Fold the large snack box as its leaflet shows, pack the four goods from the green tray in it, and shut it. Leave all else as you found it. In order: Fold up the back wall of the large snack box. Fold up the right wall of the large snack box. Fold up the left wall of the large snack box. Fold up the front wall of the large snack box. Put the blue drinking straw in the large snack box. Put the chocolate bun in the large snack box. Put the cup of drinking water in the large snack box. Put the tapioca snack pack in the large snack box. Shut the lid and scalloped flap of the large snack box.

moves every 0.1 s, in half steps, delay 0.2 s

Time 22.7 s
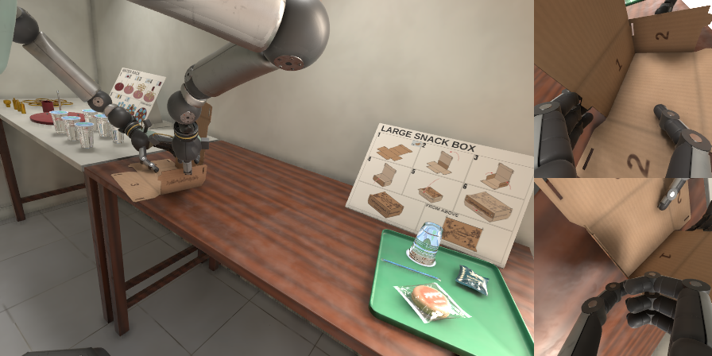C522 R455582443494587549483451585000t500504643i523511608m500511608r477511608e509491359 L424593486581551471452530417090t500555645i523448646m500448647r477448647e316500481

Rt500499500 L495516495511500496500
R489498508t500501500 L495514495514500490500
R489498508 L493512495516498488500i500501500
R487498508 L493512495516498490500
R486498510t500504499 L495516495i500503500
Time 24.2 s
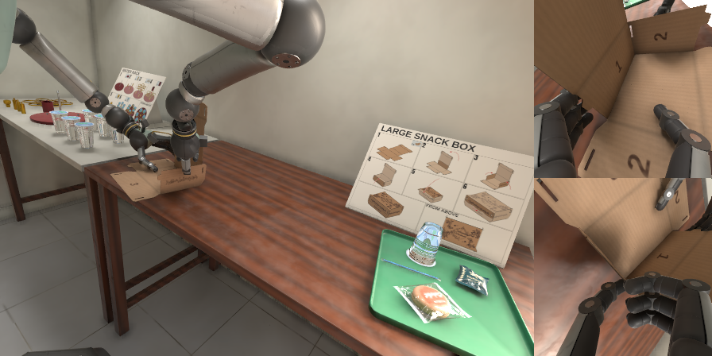C522 R453582444494587549482451585000t500500646i523511608m500511608r477511608e509490361 L423593486583548472453534418089t500555645i523447646m500448647r477448647e315500480

R505500495 Lt500504500
hold
Li500502500
Rt500501500 Li500501500
Rt500499501
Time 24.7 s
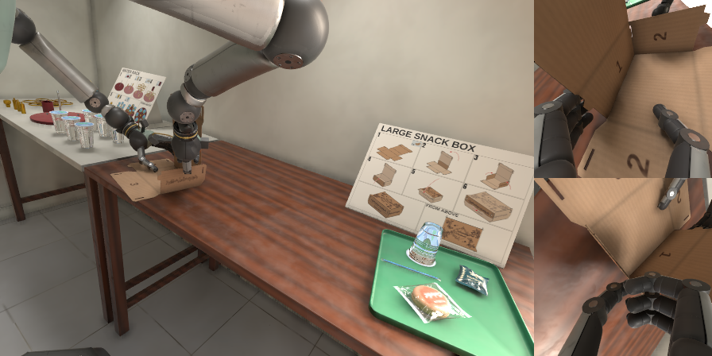C522 R454582443494587549482451585000t500507642i523511608m500511608r477511608e509491359 L423593486583548472453534419089t500554645i523449647m500448647r477448647e315500480

R502500498 Lt500505500
R504500499t500498501 Li500500501
Rt500498501 Li500499500
Rt500497501 Lt500506499
Rt500496502
R500500498t500495502
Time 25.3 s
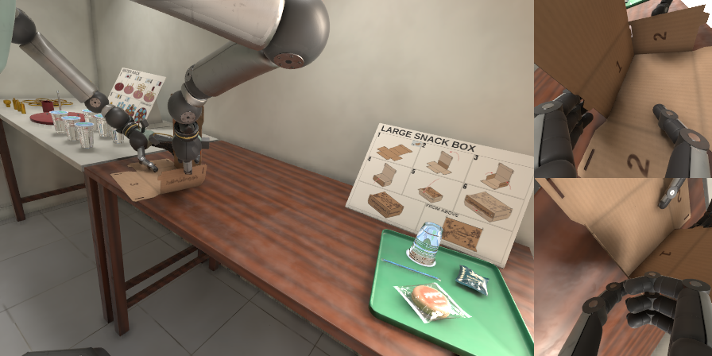C522 R455582443494587549482451585000t500505643i523511608m500511608r477511608e510490358 L423593486583548472453534419089t500554645i523448647m500448647r477448647e315500480

Rt500495502
Rt500495502 Lt500506500
hold
hold
hold
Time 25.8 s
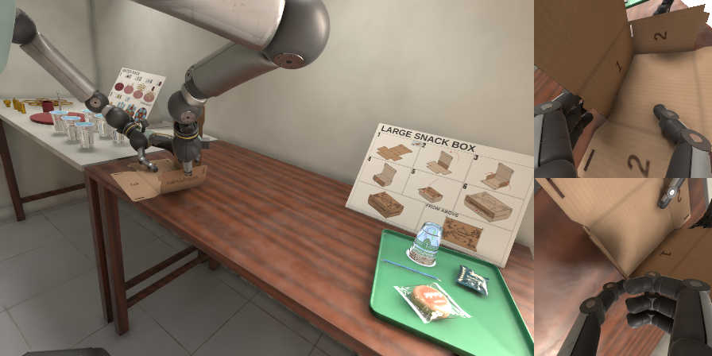C522 R455582443494587549482451585000t500499645i523511608m500511608r477511608e510491358 L423593486583548472453534419089t500554645i523447647m500448647r477448647e315500480

hold
R500500500t500501500 L503518494504498503500
R500500502t500501499 L503520494501498506500i500500499
R495498505 L503522494501498508500t500507500i500500499
R493496507t500502499 L503522494499498508500i500500501
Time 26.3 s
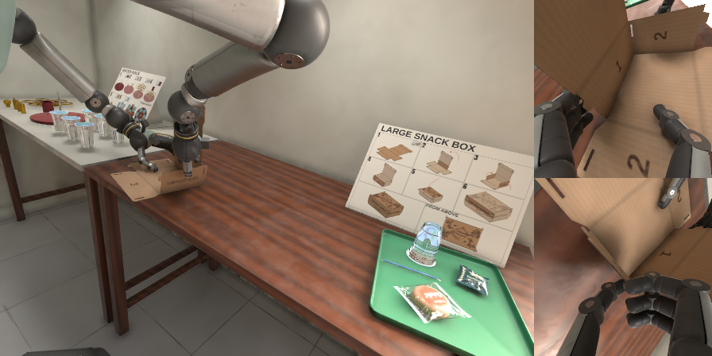C522 R455582443494587549482451585000t500498646i523511608m500511608r477511608e509491358 L423593486582550472452532418089t500554645i523447647m500448647r477448647e316500480

R493496507t500502499 Li500500501
R495498505 L501518492506498499500
Rt500502499 L498514489513498494500i500502500
R498498502 L498512488518498487500e493512495
R495498503t500503499 L496510487519498483500
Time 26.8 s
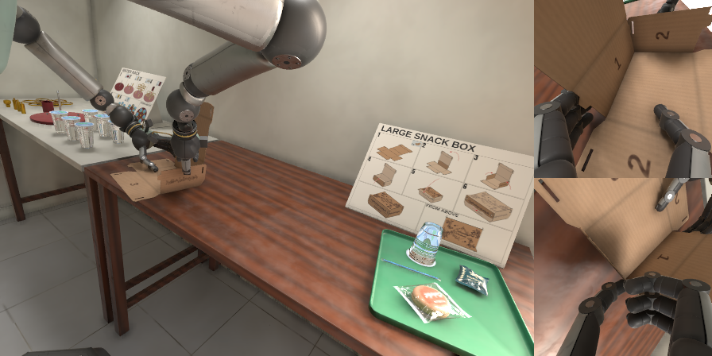C522 R453582444494587549482451585000t500498646i523511608m500511608r477511608e509491361 L424594486580552470451527417090t500555645i523446647m500448647r477448647e317499481

L496512487519498485500t500505501
R493498507 L500516490513498494500
R493498507t500503499 L503518492506498501500i500502501
R495498507 L505520495501498504500t500506500
R495498505
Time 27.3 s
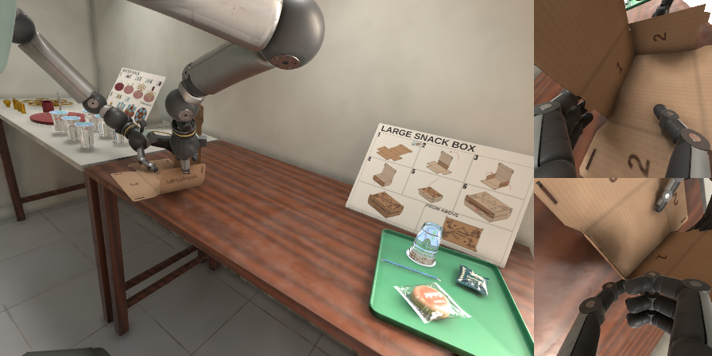C522 R452581445494587549482451585000t500500645i523511608m500511608r477511608e508491362 L423592486584548474454537419089t500554645i523446646m500448647r477448647e315500480

L503520492504498501500i500501500
R497500504t500503498 Li500500499
R505502497t500504498 Lt500506499i500499499
R512502488
R517504482e509496479 Li500499500
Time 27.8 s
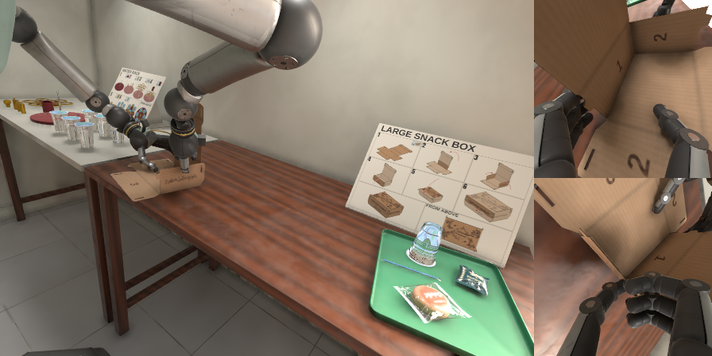C522 R452581446494587549482451585000t500499646i523511608m500511608r477511608e508491362 L423593486582549472452533418089t500554646i523448647m500448647r477448647e316499481

R515504482t500499500e509494481
R510502487t500498501
hold
hold
hold
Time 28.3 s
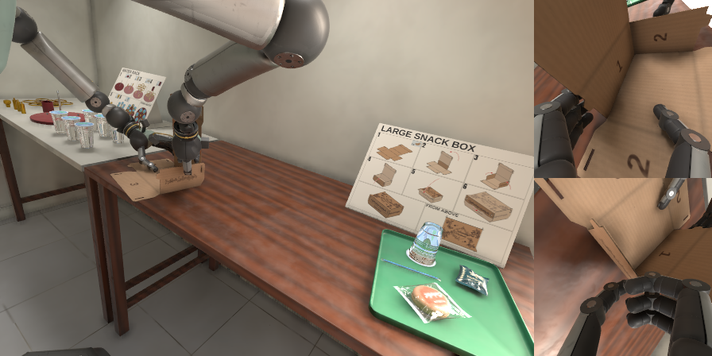C522 R455582443494587549482451585000t500501644i523511608m500511608r477511608e510490358 L423593486582549472453533418089t500554645i523447647m500448647r477448647e316499480

R500480500494490497500 L503504494
R498460502489482492500 L502488498508498499500
R493454505485476490500 L486474514516500501500
R486458510482472487500 L461462530526502504500t500501500
R481468515482470487500 L437458527531504509500t500497500
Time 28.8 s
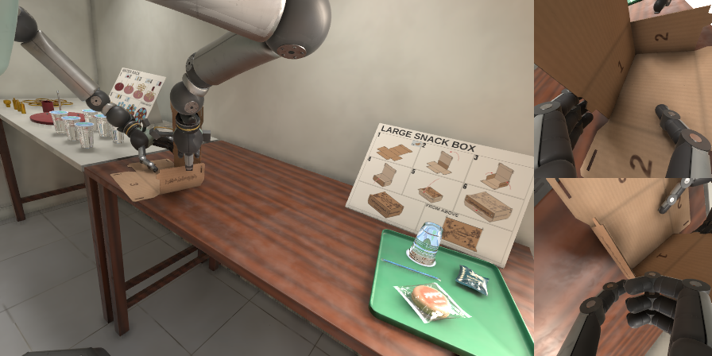C522 R454576443492590542471457586000t500501645i523511608m500511608r477511608e509484363 L423591487582551474452536420094t500559645i523447647m500448647r477448647e314497481

R474478522482470487500e464462577 L427460513530504513500t500496500e433450489
R469490530482470487500 L437472504530508515500t500496500e443464487
R464498537482472487500 L456484499530514517500e467478491
R461506540482472487500 L474490500530518517500
R462518538482472487500 L481496503528518517500
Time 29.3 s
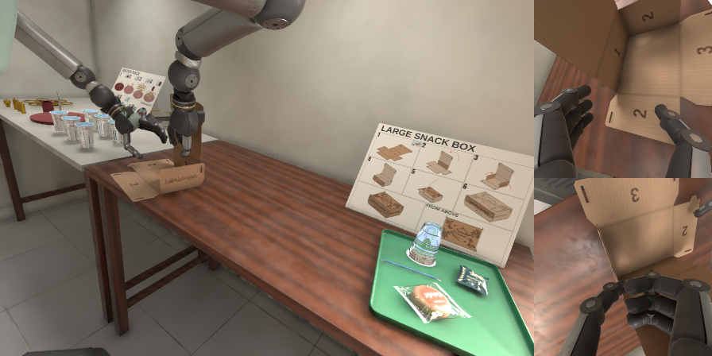C522 R447571450495597524444477579000t500501645i523511608m500511608r477511608e498475383 L406583492574566486442551436090t500556645i523447647m500448647r477448647e298485478

R466546533483474489500 L485498506528520515500
R472572524487480490500 L487498504526522514500
R484588512495488495500 L491498505526522516500e513492506
R493590503498494498500 L495498505526522516500
R500576498 L497500506524522516500
